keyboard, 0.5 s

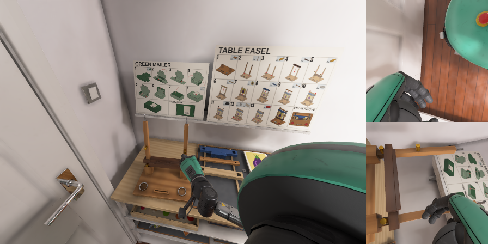R 45 483 385, 25 63 74, -68 -43 59, 48, tips 15 16 125, 24 78 125, 6 78 125, -10 40 66, -21 39 59. L -288 969 -306, 27 72 -64, 50 -67 -54, 25, tips 15 -27 124, 21 -67 126, 4 -66 125, -12 -68 122, -27 -70 109. Base. Head -36 31. Camera 1451, 1 53 85, 100 -1 0

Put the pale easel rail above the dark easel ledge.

R> d76 f39 w17 k21 e20 j21
